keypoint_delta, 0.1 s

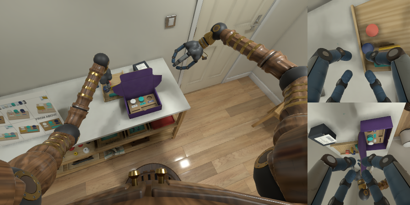R 145 620 666, -69 72 -7, -43 -49 -76, 26, tips 0 -23 179, 23 0 179, 0 23 179, -22 0 179. L -381 776 636, -34 92 20, 63 7 77, 50, tips 0 35 179, 35 0 179, 0 -35 179, -35 0 179. Base. Camera 919, 0 86 52, 100 0 0

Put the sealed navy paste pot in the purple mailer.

R500500500502502503498498496i500500500m500500500r500500500 L506539528474499484492492482t500500500i500500500m500501500r500500500 B500500500
